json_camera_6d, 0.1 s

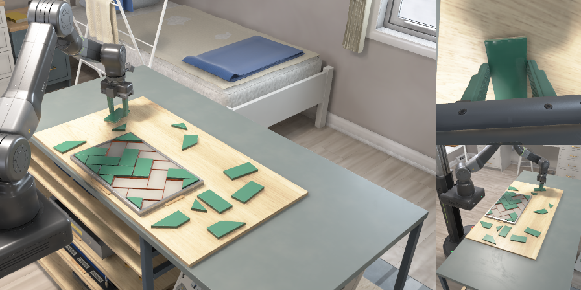R -370 -125 1964, -3 85 52, 92 23 -32, 49. Base. Camera 970, 3 -85 -52
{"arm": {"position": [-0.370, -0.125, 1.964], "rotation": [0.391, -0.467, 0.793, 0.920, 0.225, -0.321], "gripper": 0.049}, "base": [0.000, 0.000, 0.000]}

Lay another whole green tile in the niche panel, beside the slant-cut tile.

{"arm": {"position": [-0.367, -0.134, 1.939], "rotation": [0.367, -0.472, 0.802, 0.930, 0.213, -0.300], "gripper": 0.044}, "base": [0.000, 0.000, 0.000]}
